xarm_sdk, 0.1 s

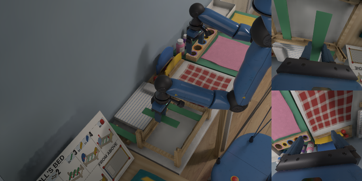R 531 -18 187, 0 0 -100, 0 100 0, 94. L 393 436 132, 9 2 -100, -18 98 1, 35. Base. Camera -254 1136 1312, 52 -46 -72, -72 -68 -9
right.set_servo_cartesian([531.4, -18.3, 187.0, -180.0, -0.1, 180.0])
right.set_gripper_position(850)
left.set_servo_cartesian([392.7, 435.5, 132.1, 179.6, 5.3, -169.7])
left.set_gripper_position(316)
base.move(0.0, 0.0, 0.0)

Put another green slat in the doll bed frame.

right.set_servo_cartesian([531.2, -18.4, 187.0, -180.0, 0.0, 180.0])
left.set_servo_cartesian([359.4, 400.9, 110.7, 179.8, 5.1, -169.7])
left.set_gripper_position(231)
base.move(-0.1, 0.0, 0.0)
